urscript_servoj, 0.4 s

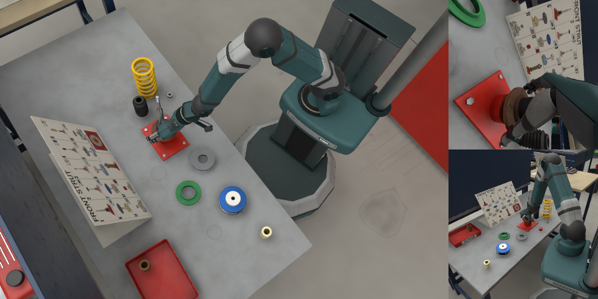R joints 43 39 122 -26 -41, 448 -372 69, -8 -46 -88, 98 -19 0, 96, tips 15 -12 123, 21 106 124, 4 106 125. Torso joints 576. Base. Camera 825 138 1372, -33 -21 -92, -64 77 6
servoj([0.7441, 0.6758, 2.1212, -0.4476, -0.7222])
rq_move(0)
set_thumb([0.015, -0.012, 0.123])
set_index([0.021, 0.106, 0.124])
set_middle([0.004, 0.106, 0.125])
set_torso([0.576])
set_base([0.000, 0.000, 0.0000])

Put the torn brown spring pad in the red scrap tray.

servoj([0.7451, 0.6759, 2.1220, -0.4496, -0.7241])
rq_move(26)
set_thumb([0.015, -0.002, 0.124])
set_index([0.021, 0.097, 0.125])
set_middle([0.004, 0.101, 0.125])
set_base([0.000, 0.000, 0.0004])
